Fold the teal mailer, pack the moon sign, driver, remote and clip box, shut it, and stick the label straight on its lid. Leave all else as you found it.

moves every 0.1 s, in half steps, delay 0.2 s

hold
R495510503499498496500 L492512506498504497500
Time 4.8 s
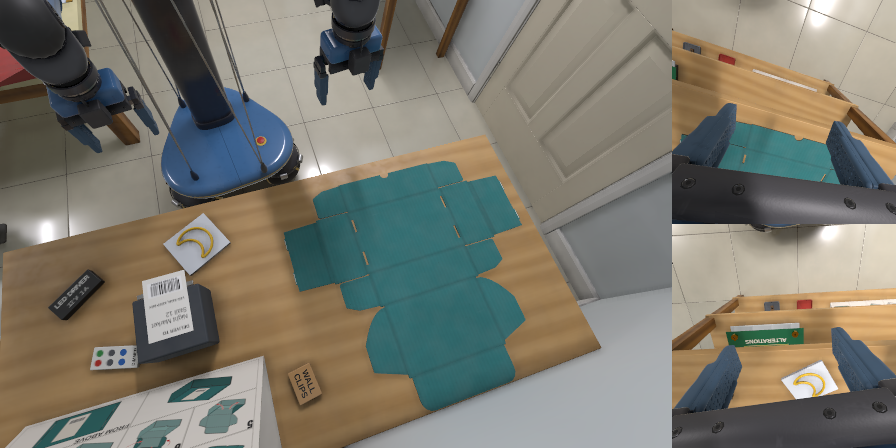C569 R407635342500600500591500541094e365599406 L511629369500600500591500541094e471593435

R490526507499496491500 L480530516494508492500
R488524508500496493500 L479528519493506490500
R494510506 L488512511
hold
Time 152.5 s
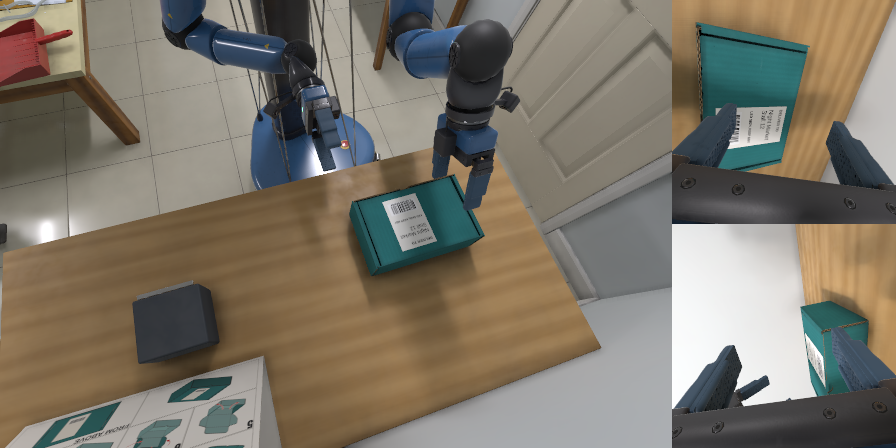C569 R505638335530513405496599512094e418644428 L561630315514588455526453416094e547626405

done
